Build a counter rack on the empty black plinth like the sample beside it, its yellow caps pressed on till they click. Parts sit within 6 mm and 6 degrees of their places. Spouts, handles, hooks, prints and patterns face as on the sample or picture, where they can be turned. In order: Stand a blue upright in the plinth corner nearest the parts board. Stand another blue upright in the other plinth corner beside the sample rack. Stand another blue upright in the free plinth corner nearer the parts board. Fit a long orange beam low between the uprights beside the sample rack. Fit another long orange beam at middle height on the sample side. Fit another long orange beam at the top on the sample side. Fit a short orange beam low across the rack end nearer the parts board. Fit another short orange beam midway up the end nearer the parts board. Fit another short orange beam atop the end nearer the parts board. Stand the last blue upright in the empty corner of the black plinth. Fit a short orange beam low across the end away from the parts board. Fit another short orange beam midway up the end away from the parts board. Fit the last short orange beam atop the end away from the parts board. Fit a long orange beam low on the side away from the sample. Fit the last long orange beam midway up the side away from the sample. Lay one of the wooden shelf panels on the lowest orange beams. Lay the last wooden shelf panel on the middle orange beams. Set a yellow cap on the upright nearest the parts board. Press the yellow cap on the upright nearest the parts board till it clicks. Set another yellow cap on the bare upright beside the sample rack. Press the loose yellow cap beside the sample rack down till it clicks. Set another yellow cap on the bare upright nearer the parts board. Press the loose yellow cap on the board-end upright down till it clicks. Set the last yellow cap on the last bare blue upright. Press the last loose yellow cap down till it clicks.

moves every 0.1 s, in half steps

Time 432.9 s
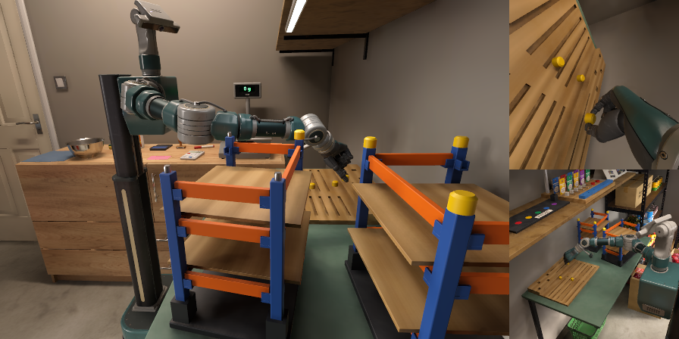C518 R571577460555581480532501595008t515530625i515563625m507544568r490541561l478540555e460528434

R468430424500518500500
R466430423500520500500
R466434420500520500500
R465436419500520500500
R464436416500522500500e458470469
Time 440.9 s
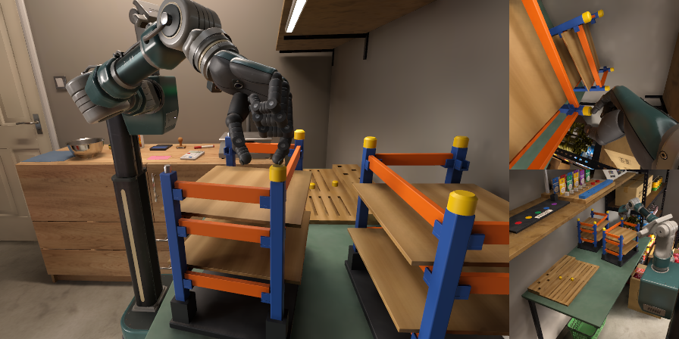C518 R500525336497581442600499494014t515527624i515567625m506544574r491540566l479539560e415508409

R496524499500500503500
R496528499
R495534496
R495536496i501499500
hold
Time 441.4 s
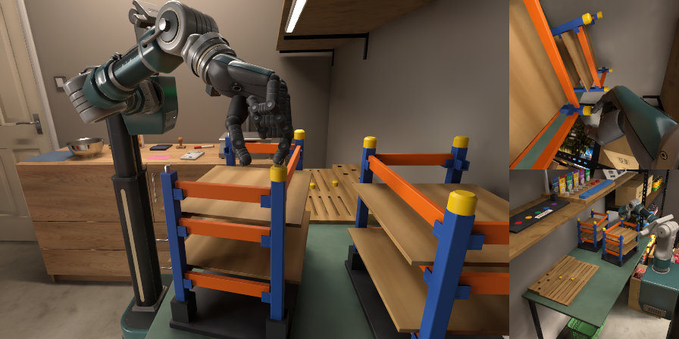C518 R500525336499580440600497494014t515527624i514569625m506544574r491540566l479539560e413509408

Ri501498500
hold
Ri501497500
R497530495
R497522495
R497508495
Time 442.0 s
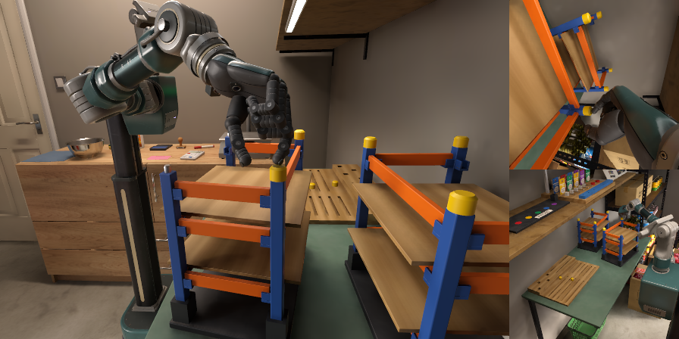C518 R500525336499581441600497494014t515527624i515568625m506544574r491540566l479539560e414509408

R497490497
R497478500i502498500
R496472505
R495476509i499500500
Ri499501500
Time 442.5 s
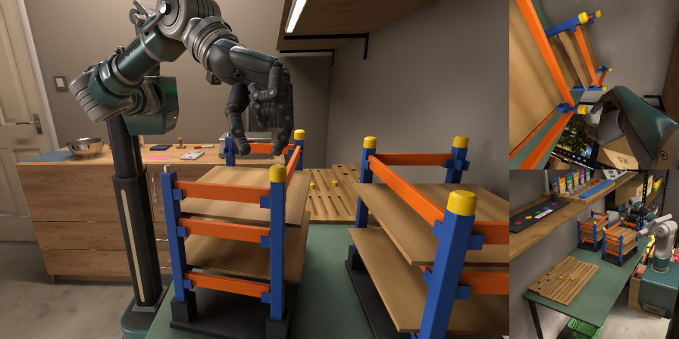C518 R500521335496581442600501494013t515527624i516566625m506544574r491540566l479539560e416507409

Ri499501500
R497498503
hold
R499498510500498500500
R499498520500496500500
